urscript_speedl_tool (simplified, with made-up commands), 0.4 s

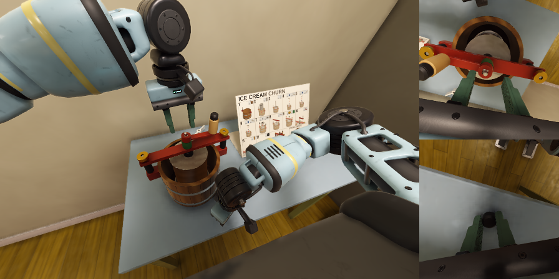R 57 532 162, 0 100 0, -68 1 -74, 22. L -74 238 292, 0 100 0, -92 1 -39, 44. Base. Head -18 45. Camera 549, 0 71 71, 100 0 0

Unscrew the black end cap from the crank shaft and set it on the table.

right: speedl(in_tool([0.000, 0.000, 0.006, 0.00, 0.00, 0.01]), a=5)
right: rq_move(255)
left: speedl(in_tool([0.000, -0.004, 0.006, 0.00, 0.00, 0.00]), a=5)
left: rq_move(153)
set_base([0.000, 0.000, 0.000])
set_head([0.00, 0.00])
